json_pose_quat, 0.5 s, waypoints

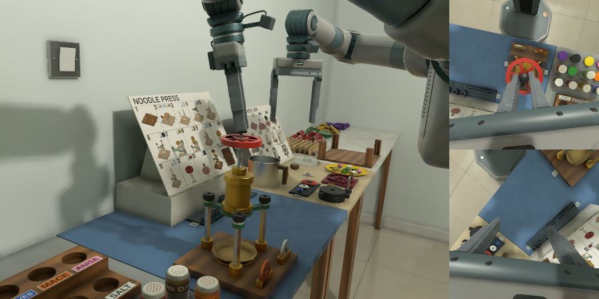R 454 -222 312, 0 0 -100, 84 54 0, 104. L 470 98 328, -20 -7 -98, -30 95 0, 21. Base. Camera 151 808 449, 44 -87 -22, -89 -46 5
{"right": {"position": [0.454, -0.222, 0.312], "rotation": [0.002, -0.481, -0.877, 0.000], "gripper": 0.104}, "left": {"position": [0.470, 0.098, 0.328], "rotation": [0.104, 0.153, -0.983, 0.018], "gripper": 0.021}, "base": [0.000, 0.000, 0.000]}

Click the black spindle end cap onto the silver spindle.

{"right": {"position": [0.455, -0.223, 0.312], "rotation": [0.000, -0.478, -0.878, -0.001]}, "left": {"position": [0.470, 0.098, 0.308], "rotation": [0.103, 0.153, -0.983, 0.018], "gripper": 0.000}}
